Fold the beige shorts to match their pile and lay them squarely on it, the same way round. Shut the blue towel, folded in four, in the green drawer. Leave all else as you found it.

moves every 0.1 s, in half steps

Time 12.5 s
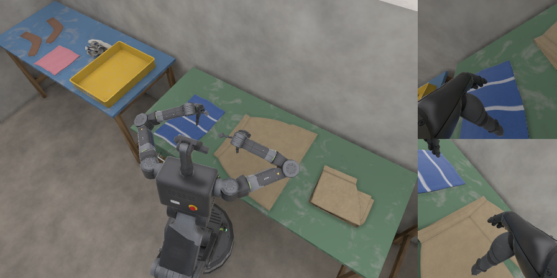C556 R526869485500600500531500595096t515488623i521606624m504606625r487607622l472604602e586850432 L465878544500600500469500405096t515512623i521394624m504394625r487393622l472396602e382856517

R500498498 L498498498
R506494496502504498500 L488492499502496500500
R518486495504508496500e507478478 L472484499504492500500
R534476492506514494500e512464461 L452472499508486502500
R549468487506520492500e513452447 L436462501512480503500
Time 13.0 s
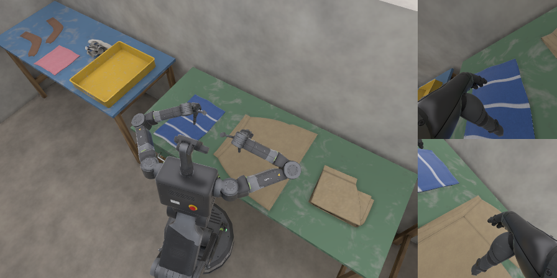C556 R531866485503600503538497593096t515488623i521606624m504606625r487607622l472604602e587847429 L459875544499600503476503403096t515512623i521394624m504394625r487393622l472396602e379854516

R559464485509524490500e509454444 L422456502514476503500
R563460485509526488500e508468452 L416452502514474503500
R563460485509526488500e506476456 L414452500514474505500e443454477
R565460487509526488500e504478458 L414450502514474505500e438436469
R565460485511526489500e504482462 L412450501514474505500e440442465
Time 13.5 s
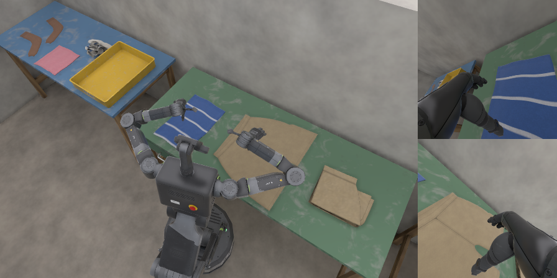C556 R546857482512599508554487583096t515488623i521606624m504606625r487607622l472604602e589839416 L440865545495599514495514401096t515512623i521394624m504394625r487393622l472396602e366845511

R565460485511526487500e502488468 L412450501514474503500e446448461
R567460487511528487500e502486468 L412452501514472505500e450452461
R565458487511526489500e500488470 L414450502514472505500e452460461
R565460485509526488500e501494474 L414452502514474505500e456472464
R565460485509526488500e499494478 L414452504514474503500e454474458
